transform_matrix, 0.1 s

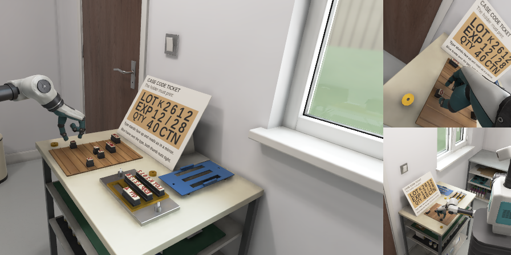R 429 -299 56, 0 0 -100, 94 -35 1, 20, tips 15 22 124, 15 71 126, 7 44 74, -10 41 66, -21 39 60. Base. Camera -184 -1095 458, 85 42 -33, 48 -87 11
matrix: 0.345 0.938 0.005 0.429 0.938 -0.345 -0.005 -0.299 -0.003 0.006 -1.000 0.056; gripper: 0.020; thumb: 0.015 0.022 0.124; index: 0.015 0.071 0.126; middle: 0.007 0.044 0.074; ring: -0.010 0.041 0.066; little: -0.021 0.039 0.060
base: 0.000 0.000 0.000

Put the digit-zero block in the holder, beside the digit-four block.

matrix: 0.336 0.942 0.002 0.429 0.942 -0.336 -0.001 -0.299 0.000 0.002 -1.000 0.038; gripper: 0.011; thumb: 0.016 0.030 0.123; index: 0.016 0.063 0.125; middle: 0.007 0.044 0.073; ring: -0.010 0.041 0.065; little: -0.021 0.039 0.059
